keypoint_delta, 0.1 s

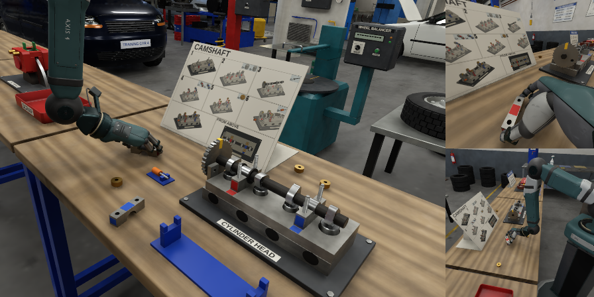R -189 407 783, 15 76 63, 97 0 -23, 52, tips 15 1 125, 15 92 125, 6 44 74. Base. Camera 1279, 3 45 89, 100 -7 0

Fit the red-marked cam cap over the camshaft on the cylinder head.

R500500500515500496484500503t500505501i500494501m500500497 B500500500
